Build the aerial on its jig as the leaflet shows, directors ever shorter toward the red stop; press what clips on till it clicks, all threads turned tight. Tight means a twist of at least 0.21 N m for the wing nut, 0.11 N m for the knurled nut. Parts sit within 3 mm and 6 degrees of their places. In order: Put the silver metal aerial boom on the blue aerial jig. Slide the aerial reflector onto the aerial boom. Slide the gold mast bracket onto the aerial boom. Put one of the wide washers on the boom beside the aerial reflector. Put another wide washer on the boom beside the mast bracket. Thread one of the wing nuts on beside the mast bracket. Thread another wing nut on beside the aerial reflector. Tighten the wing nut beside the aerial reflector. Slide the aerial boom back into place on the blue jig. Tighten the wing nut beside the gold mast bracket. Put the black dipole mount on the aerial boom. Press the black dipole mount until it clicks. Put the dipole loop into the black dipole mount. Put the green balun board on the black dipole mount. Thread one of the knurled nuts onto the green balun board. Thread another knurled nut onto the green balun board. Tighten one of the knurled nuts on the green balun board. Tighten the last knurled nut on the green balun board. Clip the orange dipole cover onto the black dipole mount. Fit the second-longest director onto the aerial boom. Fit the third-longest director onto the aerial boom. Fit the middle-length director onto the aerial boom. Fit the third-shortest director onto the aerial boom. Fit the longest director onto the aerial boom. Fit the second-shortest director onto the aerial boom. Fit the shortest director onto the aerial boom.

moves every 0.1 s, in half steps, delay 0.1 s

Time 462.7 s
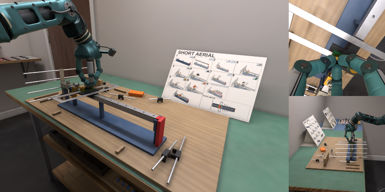C522 R449543383500600500439500421005t500490653i509505653m491505652e416495308

R498510501498618501500t500500499
R500510500498626501500
R500510500498628501500
R501510502497626499500i501500500
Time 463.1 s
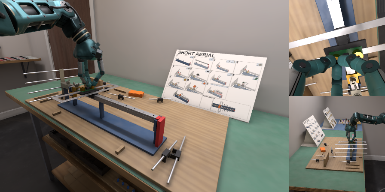C522 R449543383499600501400499502005t500489652i509505652m491505652e415487319

R502508499497616499500
R502508499497606499500
R502504499497584499500
R501496497497546499500t500499501
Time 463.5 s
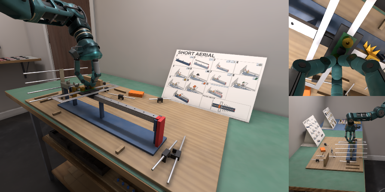C522 R449544384500600501423499564005t500490652i510506652m491505652e418476330

R501490497498494501500
R501492497498440501500
R499496498500402500500
R498498497499384498500t500501500
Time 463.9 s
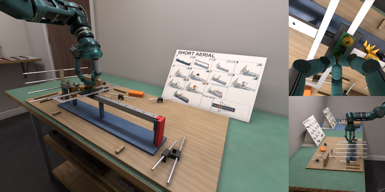C522 R449543384499600500414499551006t500488653i510506652m491505653e418476330

R501498497499378498500
R501500497500376500500
R502502499500376500500
R502502499502376499500
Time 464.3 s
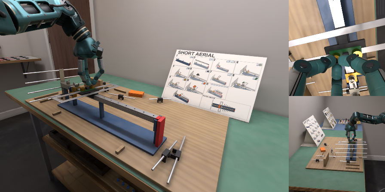C522 R448542383500600499410499456006t500489653i510506652m491505653e415492313

R502502499502390499500
R502510499502434499500
R500516500501490502500
R499514498499554503500
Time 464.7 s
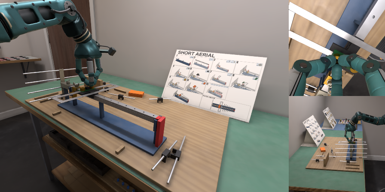C522 R449543383501600500443501418005t500489653i510506652m491505653e416495308

R500510500498598501500
R500510500498620501500
R500510500500626500500
R502510499497628499500t500499500
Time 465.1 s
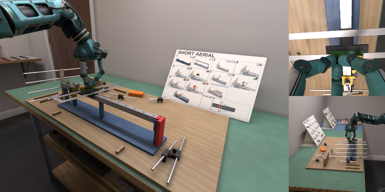C522 R449543384499600501404500471005t500490652i510506652m491505652e415492313

R501508497497626499500
R501508497497616499500i499499501
R501508497497606499500m499501501
R501504497497580499500
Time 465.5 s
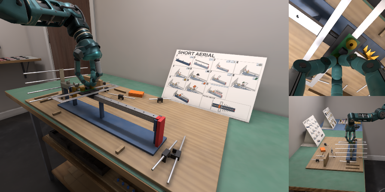C522 R449543384500600501420499560005t500490652i510506652m491505653e418476331

R502496499497542499500t500498501
R502492499498488501500
R502494499498436501500
R500496496500400500500t500501500m501500499
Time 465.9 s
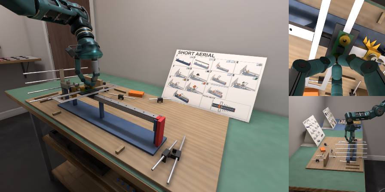C522 R449543384500600500423499564006t500489652i509505653m490506653e419473333

R498496497499382498500i500500499
R498498497499376498500
R499502498500376500500
R503502498500376500500
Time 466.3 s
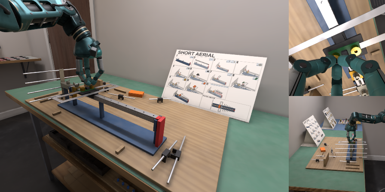C522 R448542383500600499401500485005t500489652i509505652m491505652e415487319

R503502498502376499500
R502500499502394499500
R502500499502440499500
hold
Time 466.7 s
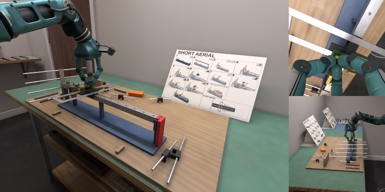C522 R449542383501600500443500418005t500490652i509505652m491505652e416495308

R500502500501498502500
hold
R500500500
R500504500
